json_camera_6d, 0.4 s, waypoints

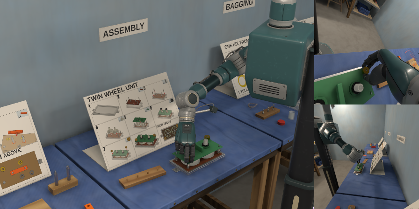R 122 204 1644, -1 90 44, -7 44 -89, 14, tips 8 32 123, 24 60 125, 5 62 125, -10 41 57, -21 41 51. Base. Camera 980, 1 -89 -45
{"arm": {"position": [0.122, 0.204, 1.644], "rotation": [0.998, 0.038, -0.057, -0.068, 0.441, -0.895], "gripper": 0.014, "thumb": [0.008, 0.032, 0.123], "index": [0.024, 0.060, 0.125], "middle": [0.005, 0.062, 0.125], "ring": [-0.010, 0.041, 0.057], "little": [-0.021, 0.041, 0.051]}, "base": [0.000, 0.000, 0.000]}

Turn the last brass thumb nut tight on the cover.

{"arm": {"position": [0.122, 0.204, 1.643], "rotation": [0.997, 0.042, -0.059, -0.072, 0.442, -0.894], "gripper": 0.016, "thumb": [0.007, 0.031, 0.124], "index": [0.023, 0.060, 0.125], "middle": [0.005, 0.064, 0.125], "ring": [-0.009, 0.041, 0.057], "little": [-0.022, 0.040, 0.051]}, "base": [0.000, 0.000, 0.000]}
